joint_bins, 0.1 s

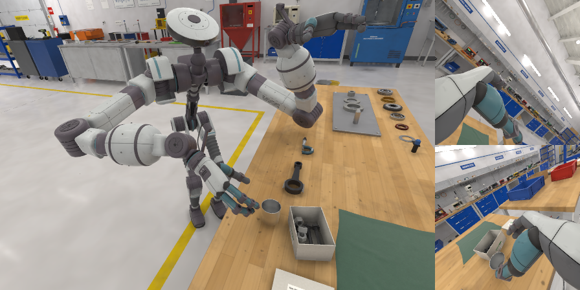R joints 108 54 -76 109 -134 40 -73, 850 -96 130, 25 77 -59, 95 -31 0, 92, tips 21 2 153, 30 114 155, 6 114 155. L joints 93 31 -16 129 8 -91 107, 746 229 532, 88 -46 -7, -47 -86 -22, 119, tips 21 13 152, 30 -130 154, 6 -130 154. Torso joints 349. Camera 1308 -348 622, -80 29 -52, 37 93 -6

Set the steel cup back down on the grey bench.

130 130 129 129 132 128 125 197 128 128 128 128 128 128 128 128 128 128 128 128 128 128 128 128 255 128 128 128 128 128 128 128 128 128 128
